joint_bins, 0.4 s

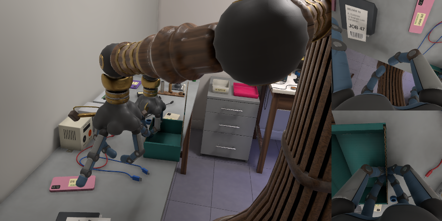R joints 39 56 -103 108 54 -89 117, 547 -56 851, 0 0 -100, 72 -69 0, 6, tips 0 -13 177, 13 0 176, 1 13 177, -12 0 176. L joints 70 90 -109 121 80 -73 -148, 546 363 995, 0 -1 -100, 94 -34 0, 17, tips 0 19 163, 145 0 159, 0 -18 163, -145 0 159. Torso joints 441. Base. Camera 330 1024 1465, 13 -90 -42, -99 -16 5

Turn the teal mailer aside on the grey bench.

131 127 128 130 127 127 135 0 128 128 128 128 128 128 128 128 128 128 128 128 128 128 128 128 128 128 128 23 128 128 128 128 128 128 128 128 128 128 128 128 128 128 128 128
